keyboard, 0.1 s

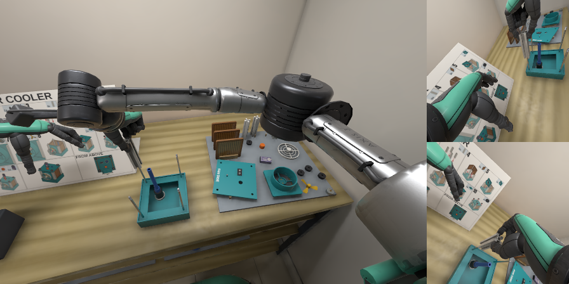R -222 321 313, 0 100 2, -21 -2 98, 5, tips 16 34 124, 15 63 125, 7 44 66, -10 42 59, -21 41 53. L -424 358 302, 14 98 -10, -59 0 -80, 96, tips 15 12 123, 21 -106 124, 4 -106 125, -13 -107 122, -28 -104 102. Base. Head -14 41. Camera 550, 1 70 71, 100 -1 0

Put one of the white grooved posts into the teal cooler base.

R> f13 x5
